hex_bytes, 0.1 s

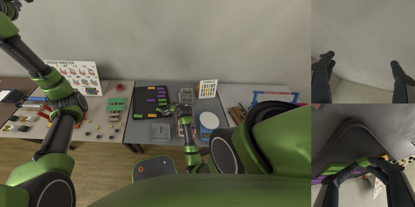R 67 745 418, -66 72 22, -50 -20 -84, 20, tips 0 -19 145, 12 20 147, -12 15 145. L -499 54 508, -39 -28 88, -22 95 21, 126, tips 0 75 145, 12 -74 147, -12 -74 147. Base. Head -14 57. Camera 781, 0 84 54, 100 0 0

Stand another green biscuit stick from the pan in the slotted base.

81D81777583F93A7C9F49800800800800800800800800800800800800800800800000800800800800800800800800800800800800800800
